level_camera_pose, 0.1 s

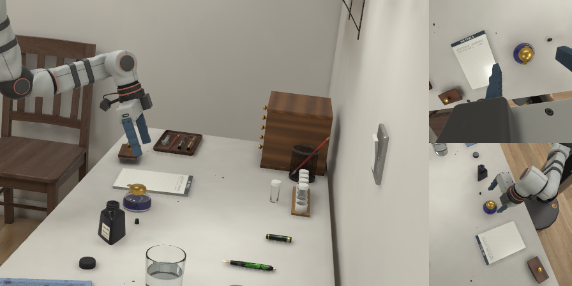R -130 553 1705, 36 93 -4, -11 0 -99, 96. Camera 718, 3 30 95, 100 -9 0
R467638676536593496489500401096

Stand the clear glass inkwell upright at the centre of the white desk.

R469641673541591489475500403096
